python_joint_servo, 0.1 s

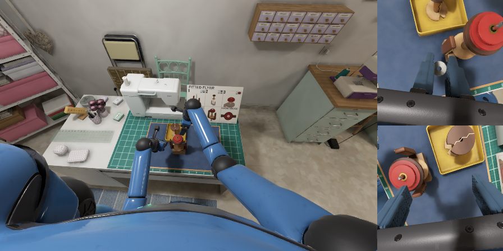R joints -29 33 67 10 -89 122, 580 102 249, 8 25 -96, 100 -6 7, 94. L joints 7 -11 110 14 -70 153, 479 213 191, 51 -17 -84, -31 -95 0, 21. Torso joints 788. Base. Camera 100 10 978, 56 7 -83, 13 -99 0
right.servo_j([-0.498, 0.576, 1.174, 0.182, -1.554, 2.132])
right.gripper.move(0.094)
left.servo_j([0.120, -0.191, 1.925, 0.246, -1.217, 2.676])
left.gripper.move(0.021)
torso.move(0.788)
base.move(0.000, 0.000, 0.000)

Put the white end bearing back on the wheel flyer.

right.servo_j([-0.457, 0.561, 1.200, 0.225, -1.499, 2.233])
left.servo_j([0.026, -0.129, 1.982, 0.224, -1.322, 2.749])
left.gripper.move(0.000)
